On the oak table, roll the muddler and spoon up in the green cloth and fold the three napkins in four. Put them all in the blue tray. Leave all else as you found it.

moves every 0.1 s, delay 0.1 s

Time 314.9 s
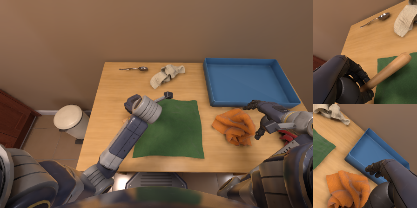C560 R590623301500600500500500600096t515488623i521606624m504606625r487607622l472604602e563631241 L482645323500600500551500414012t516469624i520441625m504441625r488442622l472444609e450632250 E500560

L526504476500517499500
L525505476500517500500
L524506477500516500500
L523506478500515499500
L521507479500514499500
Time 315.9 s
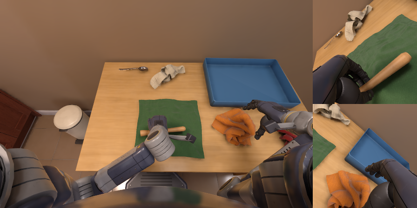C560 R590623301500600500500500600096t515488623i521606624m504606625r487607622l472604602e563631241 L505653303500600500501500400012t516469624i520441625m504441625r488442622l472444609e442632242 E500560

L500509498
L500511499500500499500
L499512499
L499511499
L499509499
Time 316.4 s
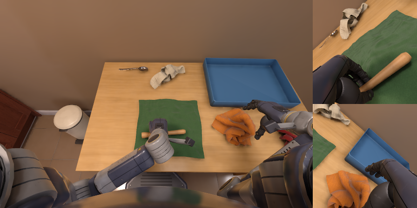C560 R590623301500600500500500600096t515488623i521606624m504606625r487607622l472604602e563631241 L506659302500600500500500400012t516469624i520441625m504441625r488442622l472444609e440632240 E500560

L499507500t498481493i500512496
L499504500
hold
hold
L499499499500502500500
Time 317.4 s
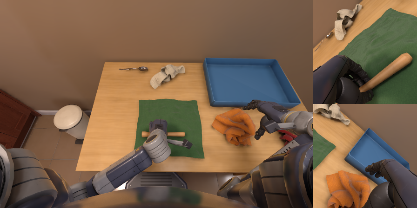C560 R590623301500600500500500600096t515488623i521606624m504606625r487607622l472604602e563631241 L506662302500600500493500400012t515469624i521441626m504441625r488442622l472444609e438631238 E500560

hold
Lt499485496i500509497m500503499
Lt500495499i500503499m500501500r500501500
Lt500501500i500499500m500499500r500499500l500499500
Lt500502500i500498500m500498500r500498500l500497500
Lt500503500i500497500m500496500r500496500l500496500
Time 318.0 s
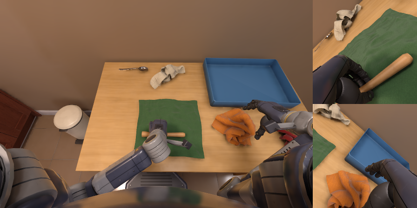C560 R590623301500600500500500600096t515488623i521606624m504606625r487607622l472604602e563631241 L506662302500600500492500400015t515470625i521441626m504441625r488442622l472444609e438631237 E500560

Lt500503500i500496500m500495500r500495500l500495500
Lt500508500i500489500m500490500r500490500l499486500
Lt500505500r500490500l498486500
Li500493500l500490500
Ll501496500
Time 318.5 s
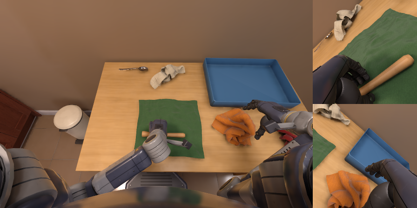C560 R590623301500600500500500600096t515488623i521606624m504606625r487607622l472604602e563631241 L506662302500600500492500400032t515477625i521431626m504431625r488432622l471430609e438631237 E500560

hold
Ll501499500
hold
hold
L499494500
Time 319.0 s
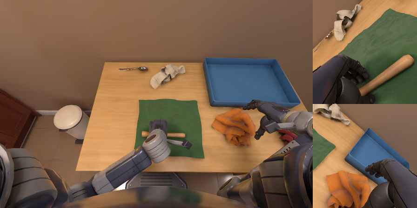C560 R590623301500600500500500600096t515488623i521606624m504606625r487607622l472604602e563631241 L506662302500600500492500400034t515478625i521428626m504429625r488428622l472426609e438631237 E500560

L499488500
L499483500
L498482500
L498482501500499500500
L498484502
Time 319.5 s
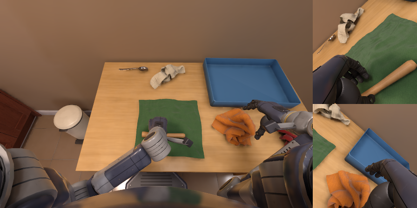C560 R590623301500600500500500600096t515488623i521606624m504606625r487607622l472604602e563631241 L506655303500600500492500400034t515478625i521428626m504429625r488428622l472426609e439632239 E500560

L496487505
L493489510
L490490516
L487491523501499500500
L484491529
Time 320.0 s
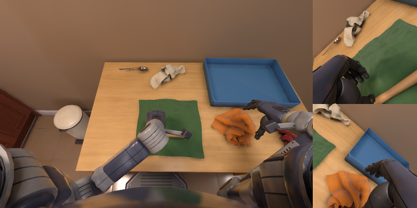C560 R590623301500600500500500600096t515488623i521606624m504606625r487607622l472604602e563631241 L503648308500600500493500400034t515478625i521428626m504429625r488428622l472426609e442632242 E500560

L482491533
L480491538501499500500
L479493540
L479493541501499500500
L479494543502499500500
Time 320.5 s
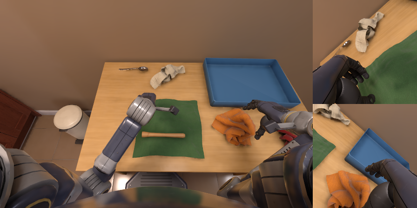C560 R590623301500600500500500600096t515488623i521606624m504606625r487607622l472604602e563631241 L493644328500600501495501400034t515478625i521428626m504429625r488428622l472426609e448632249 E500560

L479495543
L479495541
L481496539501499500500
L484498537502499500500
L485500535502499500500
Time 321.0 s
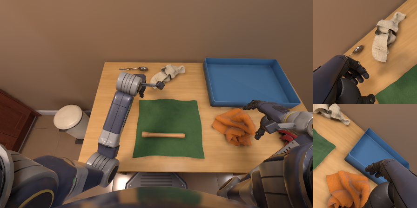C560 R590623301500600500500500600096t515488623i521606624m504606625r487607622l472604602e563631240 L482641351500600502496502400034t515478625i521428626m504429625r488428622l472426609e454630263 E500560

L485502535502499500500
L486504537502499500500
L486506539502499500500
L486507540
L486508540502499499500
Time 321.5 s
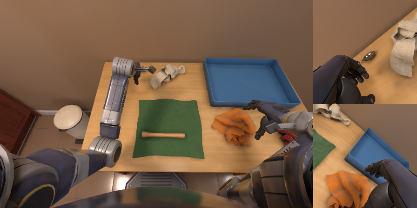C560 R590622301500600500500500600096t515488623i521606624m504606625r487607622l472604602e563631240 L474643373500600504498504400034t515478625i521428626m504429625r488428622l472426609e456625276 E500560

L486509539
L487510538502499500500
L489510535503499500500
L490509531
L491508526502499500500
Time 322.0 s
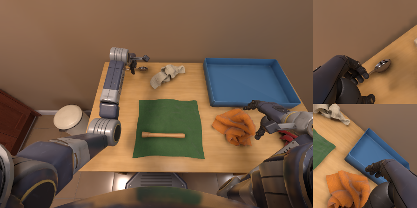C560 R590622301500600500500500600096t515488623i521606624m504606625r487607622l472604602e563631240 L467649395500600507499507400034t515478625i521428626m504429625r488428622l472426609e455617290 E500560

L493506522
L495504515
L497502508
L498501503
hold
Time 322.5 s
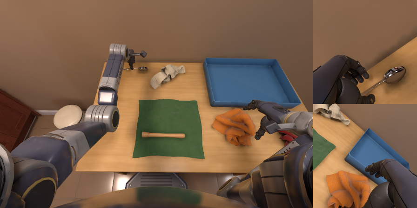C560 R590622301500600500500500600096t515488623i521606624m504606625r487607622l472604602e563631240 L464652406500600508500508400034t515478625i521428626m504429625r488428622l472426609e454610298 E500560

L500499499
hold
hold
hold
L500502499t500499500i500502500m500501500r500501500l500501500
L501505500499500500500m501500500r500502500l500502500
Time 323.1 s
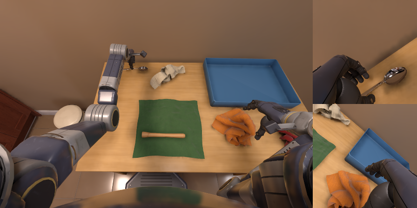C560 R590622301500600500500500600096t515488623i521606624m504606625r487607622l472604602e563631240 L464652407500600508500508400034t515478625i521428626m504429625r488428622l472426609e454609299 E500560

L501508501498500500500t500494499i500504499m500501500
L501509501498500500500t500497500i500503500m500503500r500503500l500503500
L501511501498500500500t500494499i500504499m500501500
L502511502498500500500t500499500i500502500m500503500r500502500l500503500
L502511501498500500500t500497500m500501500
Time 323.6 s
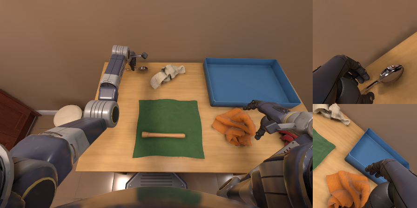C560 R590622301500600500500500600096t515488623i521606624m504606625r487607622l472604602e563631240 L464658408500600505500505400025t515473624i521433625m504431625r488432622l472430609e454607301 E500560

L502509501498500500500t500493498i500503499m500502499r500502500l500502500
L501507500t500499500i500501500m500501500
L500504499t500493498i500504499m500503499
L500501499500500500500t500502501i500498501m500499501
Lt501494499i500502500m500501500
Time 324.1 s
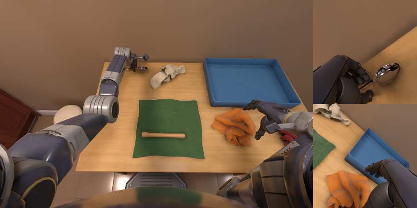C560 R590622301500600500500500600096t515488623i521606624m504606625r487607622l472604602e563631240 L465662408500600502500502400017t515467623i521437624m504434625r488434622l472432609e455603304 E500560

Lt500503501i500499501m500499501
L499500498t500504501i500499500m500501500
Lt499501501i500503500m500504500r500505500l500505500
Lt500498501i500505500m500505500r500506500
Li500504500m500505500r500506500l500506500
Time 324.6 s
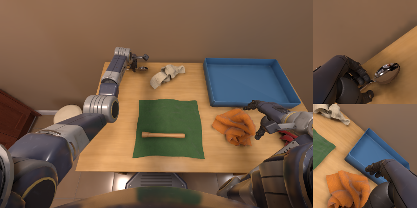C560 R590622301500600500500500600096t515488623i521606624m504606625r487607622l472604602e563631240 L465662408500600502500502400018t515469624i521437625m504436625r488436622l472434609e455603304 E500560

Lt500496500i500504500m500505500r500506500l501506500
Lt500495500i500505500m500505500r500506500l501506500
Lt500495500m500505500r500506500l500506500
Lt500495500i500505500m500505500r500506499l500506500
Lt500495500i500505500m500505500l500505500
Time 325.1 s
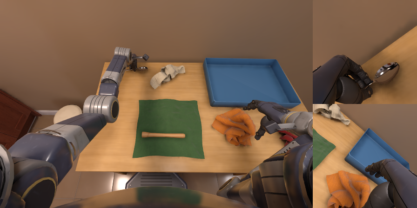C560 R590622301500600500500500600096t515488623i521606624m504606625r487607622l472604602e563631240 L465662408500600502500502400004t515462625i521444625m504444625r488445622l472443609e455603304 E500560

Li500505500m500505500
Lt500496498i500501499m500500499r500503500l500503500
Lt500491497i499503498m500500499
Lt501489495i499504497
Lt501491497m500502499
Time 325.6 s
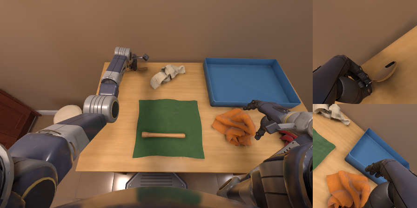C560 R590622301500600500500500600096t515488623i521606624m504606625r487607622l472604602e563631240 L465662408500600502500502400000t515459624i521446625m504446625r488450622l472449610e455603304 E500560

Lt501493497i500505498r500502499
hold
Li500505499
hold
hold
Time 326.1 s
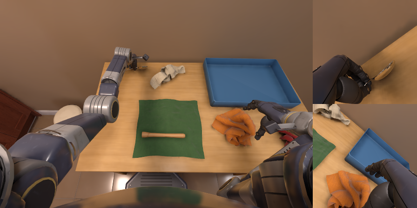C560 R590622301500600500500500600096t515488623i521606624m504606625r487607622l472604602e563631240 L465662408500600502500502400000t516457623i521446625m504448624r487451621l472449610e455603304 E500560

hold
L500495498
L500491497
L500489497
L499487497
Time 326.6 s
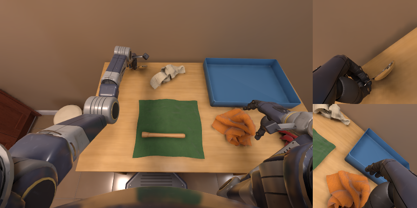C560 R590622301500600500500500600096t515488623i521606624m504606625r487607622l472604602e563631240 L465660408500600502500502400000t516457623i521446625m504448624r487451621l472449610e455604303 E500560

L499485496
L500486496
L500490497
L499493498
L499496498
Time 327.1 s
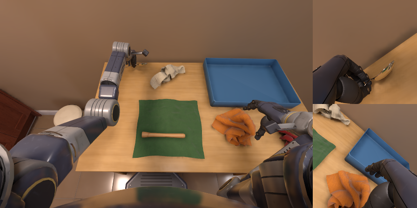C560 R590622301500600500500500600096t515488623i521606624m504606625r487607622l472604602e563631240 L466654407500600502500502400000t516457623i521446625m504448624r487451621l472449610e455606302 E500560

hold
hold
hold
L500498495
L501497491499500500500
L502496487
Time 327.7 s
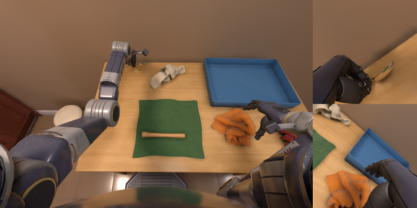C560 R590622301500600500500500600096t515488623i521606624m504606625r487607622l472604602e563631240 L466653406500600502500502400000t516457623i521446625m504448624r487451621l472449610e455607301 E500560

L502496484
L503496481
L504496479499500500500
L504496478
L504496478
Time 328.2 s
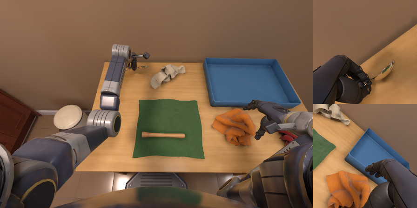C560 R590622301500600500500500600096t515488623i521606624m504606625r487607622l472604602e563631240 L467651397500600501500501400000t516457623i521446625m504448624r487451621l472449610e456613294 E500560

L506497477
L507498477
L509498475e505511483
L511497474
L514497472
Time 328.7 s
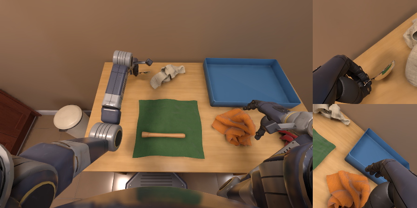C560 R590622301500600500500500600096t515488623i521606624m504606625r487607622l472604602e563631240 L471650384500600500500500400000t516457623i521446625m504448624r487451621l472449610e457621284 E500560

L515498471
L516498470
L517498469
L518498468499501500500
L519498468
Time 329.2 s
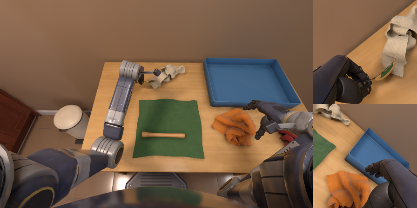C560 R590622301500600500500500600096t515488623i521606624m504606625r487607622l472604602e563631240 L480649368500600501500501400000t516457623i521446625m504448624r487451621l472449610e457626273 E500560

L520498468
L519498467l500501499
L519498468
L519499469500501500500t500497499i500503498r500498500l500499500
L518499469t500500501i500502499m500499500l500498500
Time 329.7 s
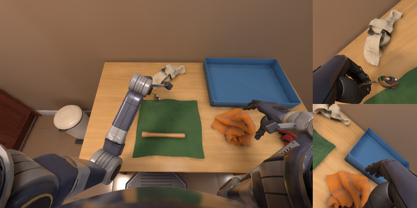C560 R590622301500600500500500600096t515488623i521606624m504606625r487607622l472604602e563631241 L491648351500600500499500400000t515456623i521447625m504448624r488452621l472450609e456630262 E500560

L517499470
L516500471
L515500472t501498499
L516499471
L516500470m500501500
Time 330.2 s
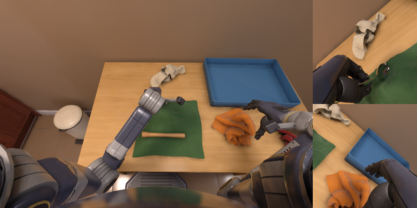C560 R590622301500600500500500600096t515488623i521606624m504606625r487607622l472604602e563631241 L501648335500600500498500400000t515457624i521446625m504447624r488450621l472448609e453631255 E500560

L516500469r500499500
L517500468
L517500468
L517500469
L517501469t500497499i499503499
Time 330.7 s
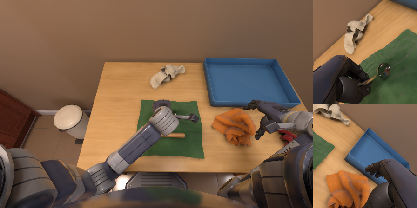C560 R590622301500600500500500600096t515488623i521606624m504606625r487607622l472604602e563631241 L511648318500600500498500400000t515457623i521446625m504448624r488449621l472448609e451632252 E500560

L516501470t500498499
L515501472
L514501474t501498500r500499500
L512501477
L510501479
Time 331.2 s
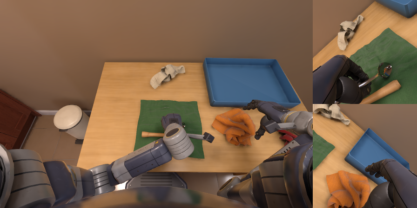C560 R590622301500600500500500600096t515488623i521606624m504606625r487607622l472604602e563631241 L520649302500600500498500400000t515457623i521447625m504448624r488449621l472448609e452632252 E500560

L508501482
L507501486
L504502490
L502504494r500499500
L500507496
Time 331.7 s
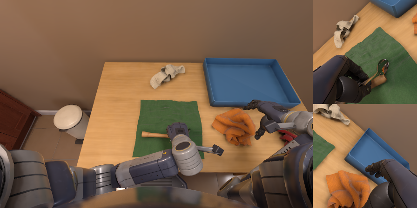C560 R590623301500600500500500600096t515488623i521606624m504606625r487607622l472604602e563631241 L524650293500600500498500400000t515457624i521446625m504448624r488448621l472448609e454632252 E500560

L500509496
L500510496
L499510497
L499508498
L499506499
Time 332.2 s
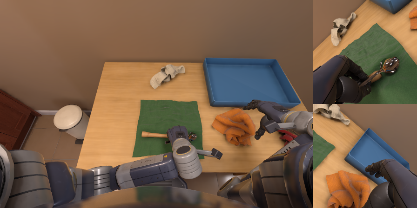C560 R590622301500600500500500600096t515488623i521606624m504606625r487607622l472604602e563631241 L525655292500600500498500400000t515457624i521446625m504448624r488447621l472448609e452632251 E500560

hold
Lt501497499
Li500503499
hold
Lt501497499
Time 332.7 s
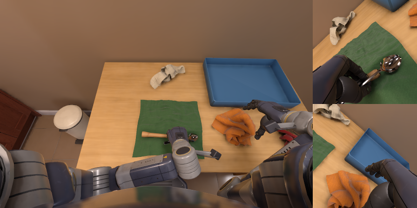C560 R590623301500600500500500600096t515488623i521606624m504606625r487607622l472604602e563631241 L525657292500600500498500400000t515457624i521446625m504448624r488447621l472448609e452632251 E500560

L499501498500501500500
L498502498500502500500t501496499i500504499
L496503499500503499500
L495504499500504499500
L495505499500504500500t501496498m500501500
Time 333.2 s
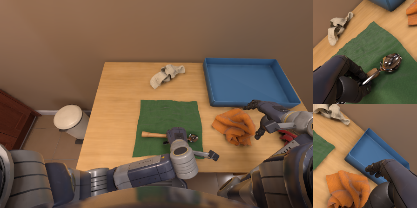C560 R590623301500600500500500600096t515488623i521606624m504606625r487607622l472604602e563631241 L524658292500600500495500400000t515457624i521446625m504448624r488447621l472448609e450632250 E500560

L495505499501504500500t501495498i500505498
L495505498501504500500
L496504499500504500500
L497503499
L498502499500501500500
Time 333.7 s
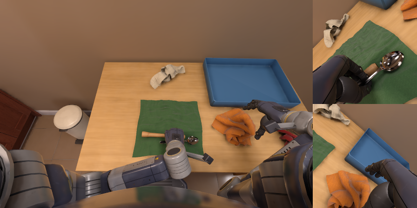C560 R590622301500600500500500600096t515488623i521606624m504606625r487607622l472604602e563631241 L522661292500600500487500401000t515456623i522447625m504448624r488447621l472448609e445632247 E500560

Lt501494498
hold
L499500499m500501500
hold
hold
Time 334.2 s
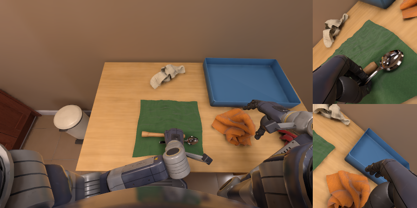C560 R590622301500600500500500600096t515488623i521606624m504606625r487607622l472604602e563631241 L522661291500600500487500401000t515456623i522447625m504448625r488447621l472448609e445632246 E500560

Lt501497499i499503499m500499500r500499500l500498500
Lt500503500i499499499m500496500r500497501l500495500
Lt500506501i500497500m500495501r500496501l500494500
Lt500506501i500497500m500495501l500495500
Lm500496501r500498500
